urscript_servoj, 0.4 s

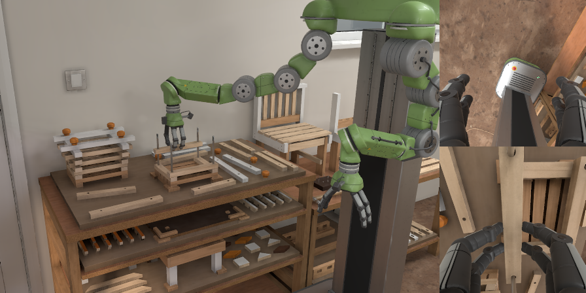R joints 42 37 25 33 141 119 7, 502 -574 149, -1 5 -100, -1 100 5, 22, tips 19 -19 146, 18 19 146, -18 19 146, -18 -19 146. L joints -2 -48 38 116 130 135 -118, 265 190 110, 0 0 -100, 35 -94 0, 126, tips 18 74 147, 18 -74 147, -18 -74 147, -18 74 147. Torso joints 788. Base. Camera 1238 1080 770, -47 -82 -33, -87 50 1
servoj([0.7393, 0.6465, 0.4354, 0.5684, 2.4619, 2.0828, 0.1147]) # right
rq_move(211) # right
set_thumb([0.019, -0.019, 0.146]) # right
set_index([0.018, 0.019, 0.146]) # right
set_middle([-0.018, 0.019, 0.146]) # right
set_ring([-0.018, -0.019, 0.146]) # right
servoj([-0.0352, -0.8425, 0.6671, 2.0304, 2.2638, 2.3552, -2.0616]) # left
rq_move(0) # left
set_thumb([0.018, 0.074, 0.147]) # left
set_index([0.018, -0.074, 0.147]) # left
set_middle([-0.018, -0.074, 0.147]) # left
set_ring([-0.018, 0.074, 0.147]) # left
set_torso([0.788])
set_base([0.000, 0.000, 0.0000])

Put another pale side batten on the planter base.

servoj([0.7406, 0.6858, 0.3175, 0.5548, 2.5380, 1.9420, 0.1872]) # right
rq_move(240) # right
set_thumb([0.018, -0.001, 0.138]) # right
set_index([0.018, -0.007, 0.134]) # right
set_middle([-0.018, -0.009, 0.133]) # right
set_ring([-0.018, 0.009, 0.133]) # right
